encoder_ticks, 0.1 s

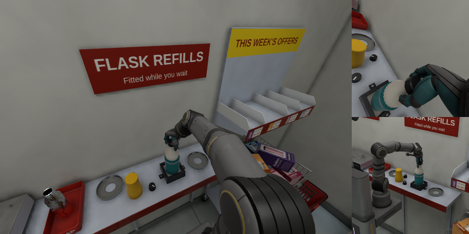R joints -17 -10 -34 115 20 45 -44, 439 -66 197, -2 0 -100, 96 26 -2, 35, tips 13 16 104, 18 64 105, 3 64 105. Torso joints 520. Base. Camera 19 120 653, 76 -37 -54, -44 -90 0
1856,1936,1658,3356,2275,2556,1545,35,13,16,104,18,64,105,3,64,105,520,0,0,2048

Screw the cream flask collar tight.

2021,1895,1931,3415,1890,2474,2260,21,15,37,98,17,49,102,3,55,103,520,0,0,2048
